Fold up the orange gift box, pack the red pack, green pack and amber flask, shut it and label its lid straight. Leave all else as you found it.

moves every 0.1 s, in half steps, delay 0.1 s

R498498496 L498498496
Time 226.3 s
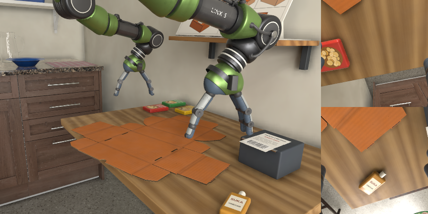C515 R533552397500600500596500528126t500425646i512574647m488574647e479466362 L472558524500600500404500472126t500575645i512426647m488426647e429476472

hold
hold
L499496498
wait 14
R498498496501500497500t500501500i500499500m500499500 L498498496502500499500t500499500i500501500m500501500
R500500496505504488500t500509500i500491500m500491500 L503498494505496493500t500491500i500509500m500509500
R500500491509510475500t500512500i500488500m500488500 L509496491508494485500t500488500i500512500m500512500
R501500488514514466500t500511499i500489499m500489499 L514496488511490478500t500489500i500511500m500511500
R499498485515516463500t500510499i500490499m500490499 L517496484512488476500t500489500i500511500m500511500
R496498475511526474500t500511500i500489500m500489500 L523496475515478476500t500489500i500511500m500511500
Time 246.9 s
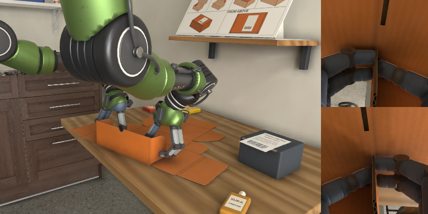C515 R500580420485597480579499438000t500493628i512507631m488507630e478505350 L458580454484597481578501438000t500508628i512493630m488493629e395505415

hold
R497502499t500505497i500493495m500494497 L499502498t500495497i500506496m500505498
R498506501502500499500t500501500i500499500m500499500 L500506500501500497500t500499500i500501500m500501500
R498508501t500499500i500501500m500501500 L500508500t500501500i500499500m500499500
Rt500497500i500503500m500503500 Lt500503500i500497500m500497500
R497504499503500501500t500496500i500504500m500504500 Lt500504500i500496500m500496500
R497502499t500493500i500508499m500507500 L499502498t500507500i500491500m500492500
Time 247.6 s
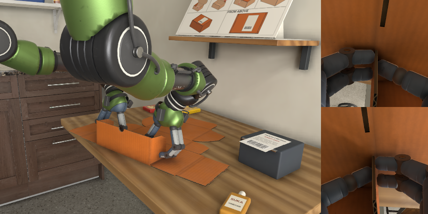C515 R500581420485597480579499438001t500491629i512509631m488509630e478505350 L458581454485597481578500438001t500510628i512492631m488492630e395505415

Rt500488500i500512499m500512500 Lt500511501i500488500m500488501
Rt500490501 Li500490500
Rt500493501 Lt500506501
Lm500497500
hold
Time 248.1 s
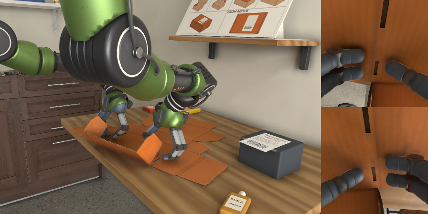C515 R500581420485597481579500438026t500478629i512521630m488521630e478505349 L458581454485597481578500438025t500522629i512479631m488479631e395505415

Lt500501500
hold
L499498498
R498478496505500497500 L498478496503500496500
R496438493515502494500 L495438494509498486500
R498400488523502492500 L490400494513498477500
R504380482529502491500 L480380497515498472500
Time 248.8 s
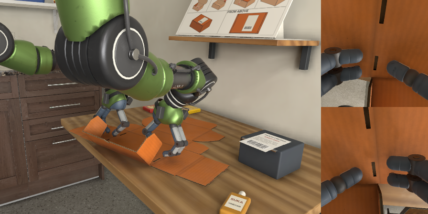C515 R500577421486598485578502438028t500477630i512522630m488522630e477506347 L458577454488598483579499438028t500523629i512478631m488478631e393506414

R524386472530502493500 L469386514514498470500
R555412462529500496500 L452412543511498474500
R585446456524500499500 L438446571506498477500
R605484450519500501500 L426484588504500482500
R609518445513500502500 L420516594502500486500
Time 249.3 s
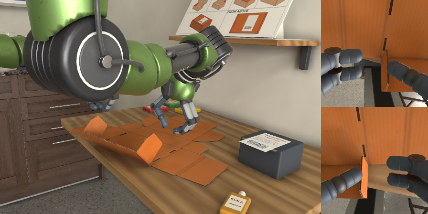C515 R508559415489599504578511438028t500477630i512522630m488522630e471507337 L451559460506599491578489439028t500523629i512478631m488478631e384507405

R605546443 L418546590
R599566439504500500500 L417568584500500496500
R595578437503500501500 L419580578499500498500
R582572446 L429572567
R555550462 L452550543
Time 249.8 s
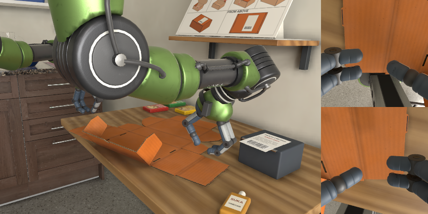C515 R529569404487599509578516439028t500477630i512522630m488522630e478507339 L436569477512599490578484439028t500523629i512478631m488478631e385507412

hold
hold
L496500500
hold
hold
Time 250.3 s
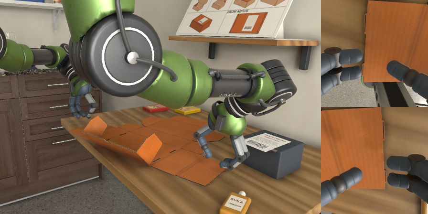C515 R534574401487599509578516439028t500477630i512522630m488522630e482506341 L431574481512599490578485439028t500523629i512478631m488478631e386506416

hold
hold
R499498503
hold
hold
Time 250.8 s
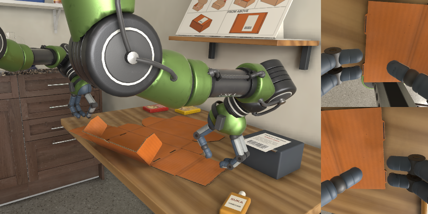C515 R534574401488599509578515439028t500477630i512522630m488522630e482506341 L431574482512599490578485439028t500523629i512478631m488478631e386506417

hold
R499500498
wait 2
R500516500 L501516497
R498532501 L501532497
R497546504 L502548499
R497550504 L502550499
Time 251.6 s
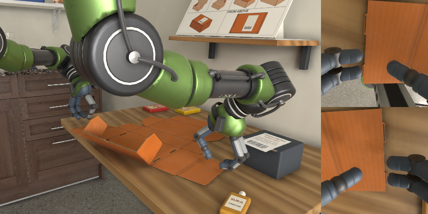C515 R534576401488599509578516439028t500477630i512522630m488522630e482506341 L432576481512599490578485439028t500523629i512478631m488478631e386506417

R494538505 L505538497
R492522506 L507520492
R489506508 L511506490
R486498507 L511498487
R488486506i500500501m500500501 L510486488
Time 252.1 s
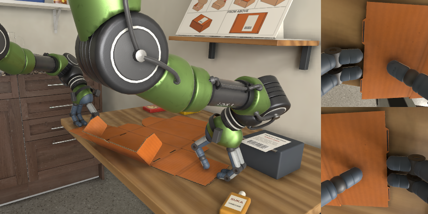C515 R533582403488599509578515439028t500477630i512522630m488522630e484505342 L433582481512599490578485439028t500523629i512478631m488478630e387506418

R489470506 L509470491
R485452510 L511452487
R478440514i500496499m500496499 L518438484m500503499
R466434522m500495498 L529432474499500498500i500505498m500505498
R455434530i500493497m500493497 L540434464m500507498
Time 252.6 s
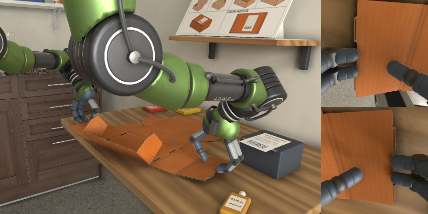C515 R531577404488599509578515439033t500477630i512527632m488527632e481506341 L435577480512599491578485439033t500523629i512473632m488473632e386506416

R443442539i500491497m500491497 L551444455i500508497m500508498
R435458545i500489497m500490497 L559460449i500510497m500510497
R437492544i500489497m500489497 L557492450i500510497m500510498
R447528537i500491499 L548526457i500508499m500509499
R465558523m500496502 L531558473m500504502
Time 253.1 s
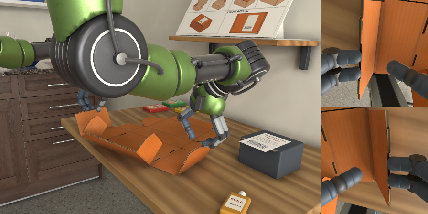C515 R523565411489599509578514439026t500477630i512520628m488520627e477506340 L443565473512599491578485439026t500523629i512480627m488480627e386507411

R481576510i500502505m500502505 L516576483i500499505m500499505
R488570504503500501500i500508510m500507507 L506570490499500498500i500492509m500492510
R494530505506500499500i500508506m500508505 L510530497504500495500i500493504m500493505
R486484507511500494500i500506503m500507503 L512484489508500494500i500494502m500494503
R474454511511500492500i500505501m500506503 L517454477512500489500i500495501
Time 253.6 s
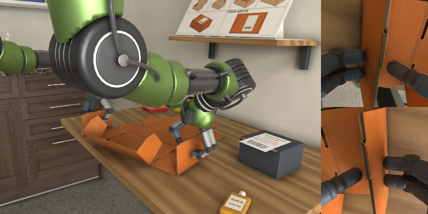C515 R519575414488599510578515439024t500477630i512519631m488518629e476507340 L448575470512599491578484439025t500523629i512481630m488481631e386507411

R462436522515500490500 L529436469513500486500m500497501
R453430531519500490500 L541430463514500484500m500499500
R444434540520500492500i500499499 L552432457513500482500m500501499
R438440546522500491500m500498499 L560440451513500482500i500501500m500503498
R432450551520498492500i500498498m500496498 L566450445512500480500i500502499m500505497
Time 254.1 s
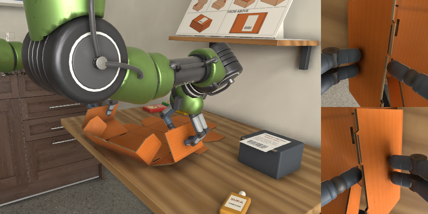C515 R512565419494598520579517441031t500477630i512524632m488527633e470507335 L454565465520598499576483437032t500523629i512476631m488473633e383507404

R432454551521498493500m500495498 L566454445510502481500m500505497
R456432537516498496500m500495498 L547432464508502485500m500506498
R489408522512498501500m500496499 L526408493502502490500
R535408520502500504500m500499499 L511410537496500497500m500502500
R572434526494500505500 L509434577493500504500m500499500
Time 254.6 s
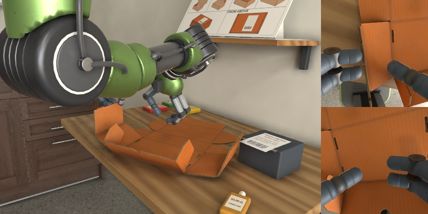C515 R502553428498595531580520444028t500477630i512522630m488522631e466507331 L464553457531595505574480436028t500523629i512478630m488479630e379507399

R604470538486500507500m500501500 L510472610489498510500
R621500545481500510500 L515500628488498515500
R621528545474502511500 L516528629484498522500
R609554540471502513500 L515554616480500526500
R584582531471502513500 L511582589480500526500
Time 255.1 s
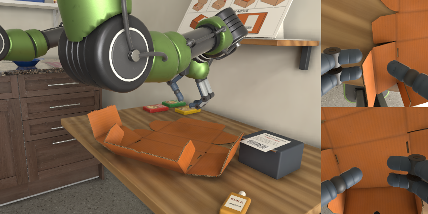C515 R520547435493597523579520442028t500477630i512522630m488522630e481505347 L467547476525597499576480438029t500523629i512478630m488478630e392506417

R559604519474500511500 L503604562483500523500
R533624503485500506500 L494624532491500514500
R513628491496500500500 L488628511500500504500
R502598486 L487598498
R499556489503500496500
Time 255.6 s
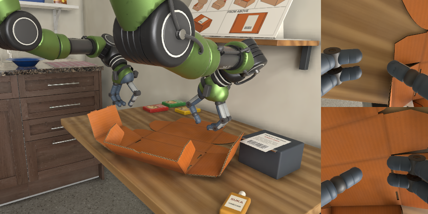C515 R532567438486599508577516439028t500477630i512522630m488522630e495498361 L468567489512599488578484439029t500523629i512478630m488478630e401499433

R497520495503500496500 L495520496
R498506496
hold
hold
hold
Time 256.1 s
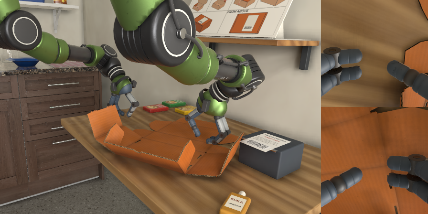C515 R532574437488599510578516439028t500477630i512522630m488522630e495498361 L467574488512599490578484439029t500523629i512478630m488478630e401499433

hold
hold
R498496496 L498496496
hold
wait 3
R496498509500502500500 L503486485502494486500
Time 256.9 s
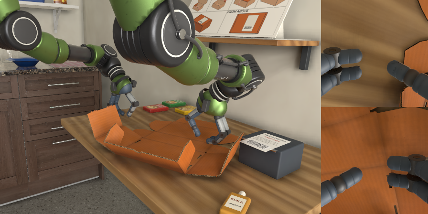C515 R532574437488599510578516439028t500477630i512522630m488522630e495499360 L467574488512599490578484439029t500523629i512478630m488478630e401499433

R494496519 L508474471503488471500
R493494526500504500500 L510466459506484461500
R493492526 L509462452506482456500
R494494523 L504466448505484461500
R495494521500502500500 L497472443504486469500
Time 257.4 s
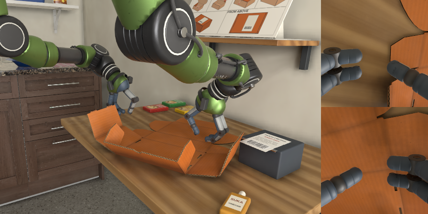C515 R531573440488599510577516438028t500477630i512522630m488522630e495498362 L468570483529596494578473444029t500523629i512478630m488478630e395504424

L485482438502490478500
R499498507 L473490431
L464496426501498493500
L460500424
L457500423
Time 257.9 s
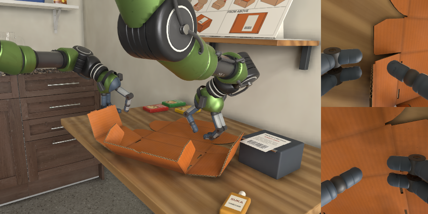C515 R531573443488599510576516437028t500477630i512522630m488522630e496497364 L466566471543590498577462449029t500523629i512478630m488478630e385507408

L459500426
L470500446
hold
L494500488
hold
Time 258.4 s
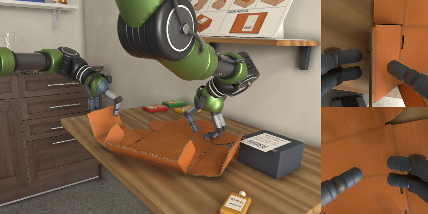C515 R531573443488599510576516437028t500477630i512522630m488522630e496497364 L460566459544590498577462448029t500523629i512478630m488478630e378507396

hold
hold
Lt500496500i500504500m500504500
Lt500495500i500505500
Lt500495500i500505500m500504500
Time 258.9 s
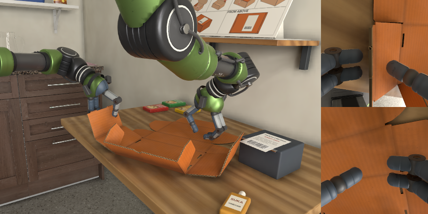C515 R531573443488599510576516437028t500477630i512522630m488522630e496497364 L459566459544590498577462448025t500521629i512480630m488480630e378507396

Lt500495500i500505500m500504500
Lt500495500i500505500m500504500
Lt500495500i500505500m500504500
Lt500495500i500505500m500504500
Lt500495500i500505500m500504500
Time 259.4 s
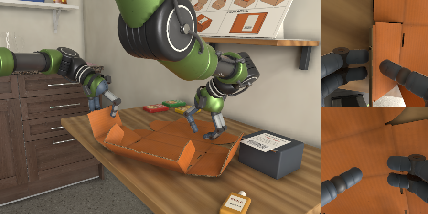C515 R531573443488599510576516437028t500477630i512522630m488522630e496497364 L459566459544590498577462448011t500514629i512487630m488485630e378507396

Lt500495500i500505500m500504500
Lt500495500i500505500m500504500
Lt500495500i500501500m500504500
Lt500501500m500504501
Li500500499m500504500
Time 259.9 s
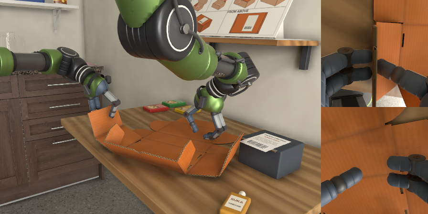C515 R531573443488599510576516437028t500477630i512522630m488522630e496497364 L459566459544590498577462448000t500508630i512490631m488491630e378507396

Lt500496498i500503498m500501499
Lt500490494i500506497m500503497
Lt500486491i500510495m500507495
L498498501t500487491i500511494m500509495
L491498509500504500500
